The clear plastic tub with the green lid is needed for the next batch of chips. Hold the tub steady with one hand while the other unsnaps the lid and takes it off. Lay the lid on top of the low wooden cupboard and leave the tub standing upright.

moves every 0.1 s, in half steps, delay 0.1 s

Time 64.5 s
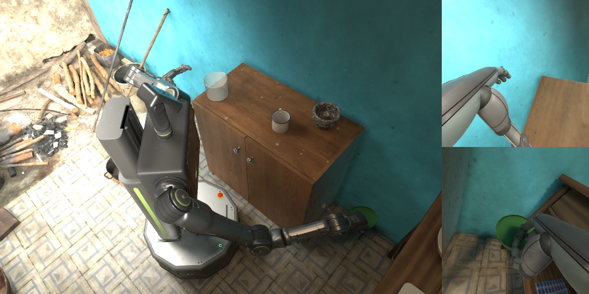C553 R616866394511599505592488537000t521546628i525561630m508554575r488552566l474550560e505829366 L406838636587532463451552429114t518537633i525354633m505354633r485352630l465357606e351778584

R498442498e500444500 L500442498e502446500
R500442500e500444502 L498442498e502448500
R500442500e502444502 L498442498e500448500
R500446500e500446502 L498446498e502450500
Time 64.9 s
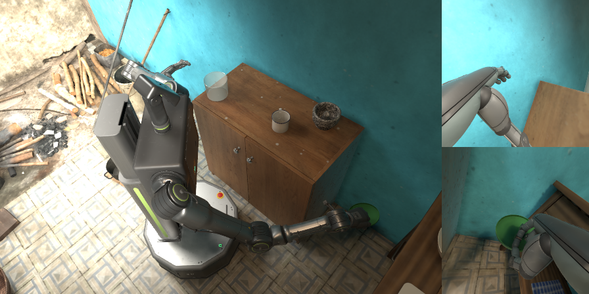C553 R616856393511599505592488537000t521546628i525561630m508554575r488552566l474550560e505818366 L406828636587532463451552430114t518537633i525354633m505354633r485352630l465357606e351766584

R498444498e500446500 L500444498e502448500
R498444498e500446500 L500444498e502448500
R498444498e500446500 L500442498e502448502
R500444498e502446500 L498444498e502450500
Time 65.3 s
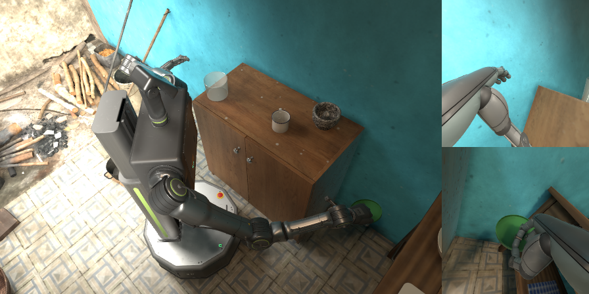C553 R616847394511599505592488537000t521546628i525561630m508554575r488552566l474550560e505809366 L406819636587532463451552429114t518537633i525354633m505354633r485352630l465357606e351757584

R500446498e502446500 L498446498e502450500
R500446498e502446500 L498446498e502450500
R498446498e500446502 L500444498e502450500
R498444498e500444502 L500444498e502448500
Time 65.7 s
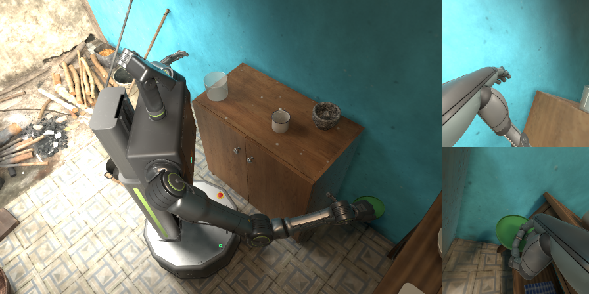C553 R616839394511599505592488537000t521546628i525561630m508554575r488552566l474550560e505802366 L406811636587532463451552429114t518537633i525354633m505354633r485352630l465357606e351750584

R498442498e500444502 L500442498e502448500
R500444498e500444502 L498444498e502448500
R500448498e500446502 L498446498e502452500
R500454498e500448502 L498454498e504462499
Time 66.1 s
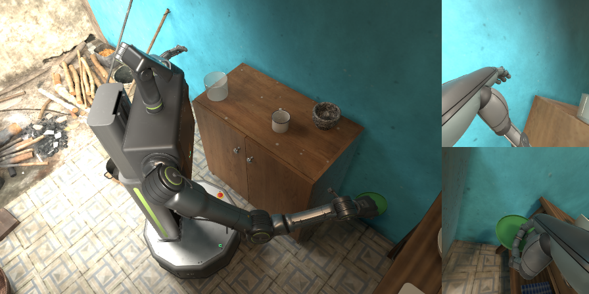C553 R616829393511599505592488537000t521546628i525561630m508554575r488552566l474550560e505790366 L406800636587532463451552429114t518537633i525354633m505354633r485352630l465357606e351739584

R498464498e498456502 L500464498e504472499
R498474500e498470502 L500474498
hold
L498492498
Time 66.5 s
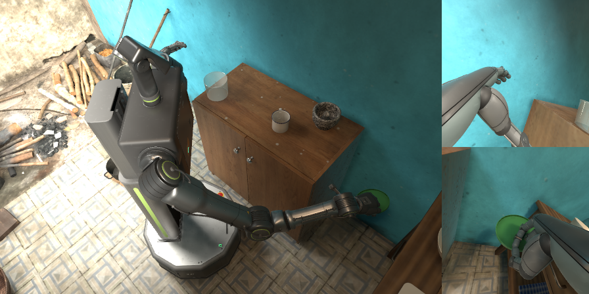C553 R616823393511599505592488537000t521546628i525561630m508554575r488552566l474550560e505785366 L406795636587532463451552429114t518537633i525354633m505354633r485352630l465357606e352735584

hold
hold
R496478501502496502500
R493458504503494503500
